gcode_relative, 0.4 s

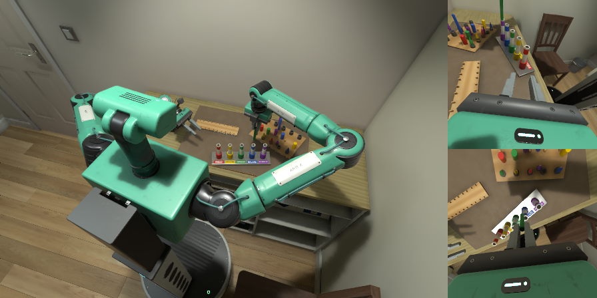R 532 -184 228, 0 0 -100, -12 -99 0, 10. L 466 103 135, -13 -89 -44, -99 15 0, 30. Base. Camera -183 -379 1044, 53 27 -80, 44 -90 -1

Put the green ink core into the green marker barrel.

T1 G91 G1 X-37.0 Y39.4 Z-5.1 A0.0 B0.0 C0.0 S8.5
T2 G91 G1 X-0.1 Y0.4 Z0.0
